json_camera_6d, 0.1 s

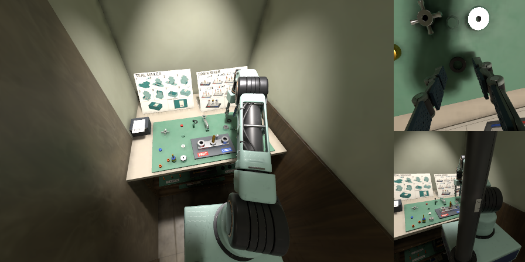R 242 -118 935, 0 67 74, -98 14 -13, 46. Base. Camera 712, 0 -66 -75
{"arm": {"position": [0.242, -0.118, 0.935], "rotation": [0.194, 0.731, -0.654, -0.981, 0.143, -0.132], "gripper": 0.046}, "base": [0.000, 0.000, 0.000]}

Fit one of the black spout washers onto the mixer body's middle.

{"arm": {"position": [0.245, -0.120, 0.947], "rotation": [0.194, 0.740, -0.644, -0.981, 0.146, -0.128], "gripper": 0.046}, "base": [0.000, 0.000, 0.000]}
